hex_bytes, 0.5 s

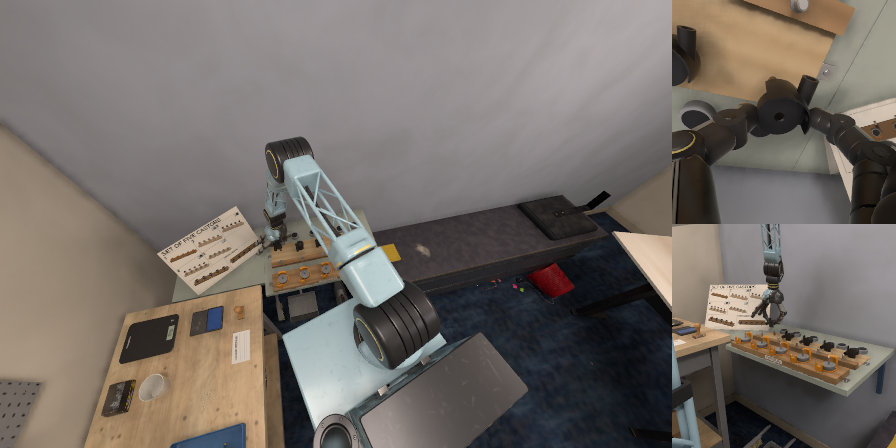R -338 1089 699, -17 98 5, -88 -12 -47, 44, tips 0 -36 176, 30 116 164, 0 32 178, -30 109 169. Base. Camera 2049, 0 79 61, 100 0 0

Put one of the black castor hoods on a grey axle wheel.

CD395F69478F86C821CEF8008008008007628608008008008007BE82D800800800
